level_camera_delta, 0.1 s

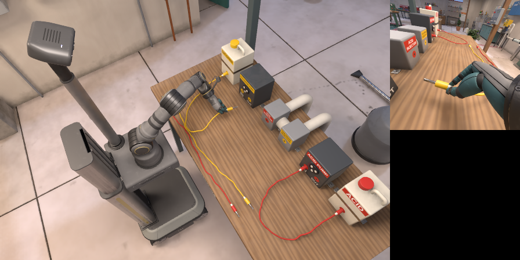R 46 1174 791, 58 81 6, 11 0 -99, 0, tips 12 29 105, 14 45 106, 5 37 55. Base. Camera 2106, -8 86 50, 100 10 0

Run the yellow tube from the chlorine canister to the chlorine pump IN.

R504504557500477500501t501508498i501491498m500500500 B500500500
